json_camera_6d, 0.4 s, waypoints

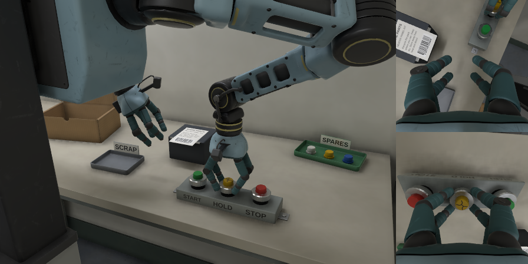R 72 122 838, 2 92 39, -93 -13 35, 28, tips 19 -22 132, 19 22 132, -19 22 132, -19 -22 132. L -111 5 910, 50 81 31, -7 39 -92, 35, tips 19 26 131, 19 -26 131, -19 -26 131, -19 25 131. Base. Camera 1277, -2 -92 -39
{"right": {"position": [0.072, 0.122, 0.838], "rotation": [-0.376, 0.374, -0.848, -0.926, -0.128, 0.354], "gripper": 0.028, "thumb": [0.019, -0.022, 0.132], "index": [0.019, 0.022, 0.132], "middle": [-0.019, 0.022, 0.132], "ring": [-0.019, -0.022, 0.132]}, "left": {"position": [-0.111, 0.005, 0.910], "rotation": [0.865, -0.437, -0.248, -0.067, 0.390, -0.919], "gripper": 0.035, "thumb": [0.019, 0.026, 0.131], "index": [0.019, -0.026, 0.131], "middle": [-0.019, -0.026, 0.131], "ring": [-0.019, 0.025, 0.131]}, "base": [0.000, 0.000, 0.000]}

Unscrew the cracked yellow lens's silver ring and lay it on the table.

{"right": {"position": [0.071, 0.122, 0.838], "rotation": [-0.269, 0.386, -0.883, -0.963, -0.086, 0.256], "gripper": 0.011, "thumb": [0.019, -0.010, 0.127], "index": [0.019, 0.005, 0.125], "middle": [-0.019, 0.005, 0.125], "ring": [-0.019, -0.005, 0.125]}, "left": {"position": [-0.111, 0.005, 0.910], "rotation": [0.865, -0.437, -0.248, -0.067, 0.390, -0.919], "gripper": 0.035, "thumb": [0.019, 0.026, 0.131], "index": [0.019, -0.026, 0.131], "middle": [-0.019, -0.026, 0.131], "ring": [-0.019, 0.025, 0.131]}, "base": [0.000, 0.000, 0.000]}
